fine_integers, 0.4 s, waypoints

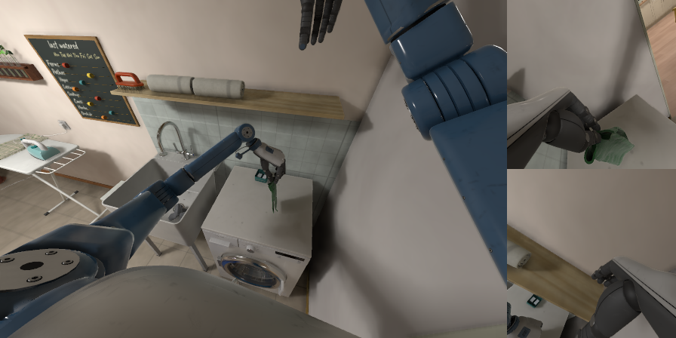R 828 101 816, 0 0 -100, 100 0 0, 136, tips 21 -16 175, 30 148 177, 6 149 178, -18 150 173, -40 147 146. L 750 141 258, 2 -14 -99, -8 99 -14, 0, tips 23 -56 178, 31 -76 180, 5 -71 179, -18 -70 173, -39 -73 155. Camera 141 31 869, 70 25 -67, 34 -94 0
82815,10139,81620,22227,22200,-42,13630,2121,-1550,17527,2994,14845,17698,561,14916,17795,-1781,14970,17269,-3988,14702,14586,74954,14137,25772,-1280,31192,-2145,0,2284,-5580,17801,3127,-7612,17958,515,-7060,17864,-1758,-6981,17277,-3949,-7308,15501

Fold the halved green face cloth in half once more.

82809,10201,81613,22221,22201,-25,13630,2119,-1548,17527,2995,14843,17699,560,14914,17796,-1782,14967,17270,-3988,14700,14587,75318,10390,23245,-1273,31254,-2086,52,2585,-9445,16144,2806,-5345,17029,645,-5981,17309,-1759,-7058,17277,-3942,-7338,15501
